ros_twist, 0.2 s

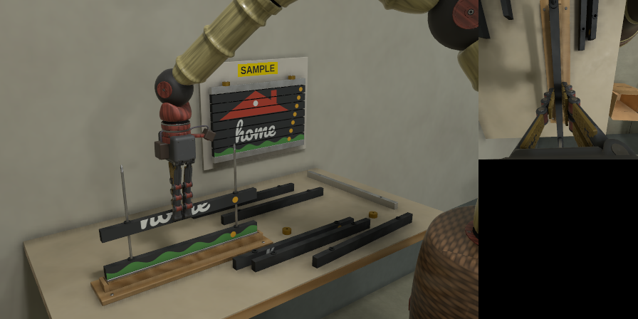R 689 185 153, 1 2 -100, -94 33 -1, 14. Base. Camera 20 820 538, 59 -76 -29, -80 -61 -2

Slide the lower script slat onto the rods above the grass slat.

twist: {linear: {x: 0.001, y: -0.001, z: -0.132}, angular: {x: 0.00, y: 0.00, z: 0.00}}
gripper: {position: 0.000}
cmd_vel: {linear: {x: 0.000, y: 0.000}, angular: {z: 0.00}}
